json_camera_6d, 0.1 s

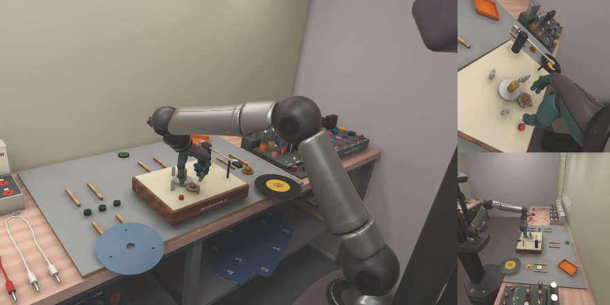R -114 75 1052, -11 90 41, 70 -23 68, 57, tips 15 11 124, 24 83 125, 6 83 125, -10 40 66, -22 40 59. Base. Camera 637, 11 -91 -41
{"arm": {"position": [-0.114, 0.075, 1.052], "rotation": [-0.709, -0.361, 0.606, 0.697, -0.226, 0.680], "gripper": 0.057, "thumb": [0.015, 0.011, 0.124], "index": [0.024, 0.083, 0.125], "middle": [0.006, 0.083, 0.125], "ring": [-0.010, 0.040, 0.066], "little": [-0.022, 0.040, 0.059]}, "base": [0.000, 0.000, 0.000]}

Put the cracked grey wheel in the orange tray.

{"arm": {"position": [-0.110, 0.086, 1.068], "rotation": [-0.665, -0.373, 0.647, 0.739, -0.204, 0.642], "gripper": 0.057, "thumb": [0.015, 0.010, 0.124], "index": [0.023, 0.082, 0.125], "middle": [0.006, 0.083, 0.125], "ring": [-0.010, 0.040, 0.066], "little": [-0.021, 0.039, 0.059]}, "base": [0.000, 0.000, 0.000]}
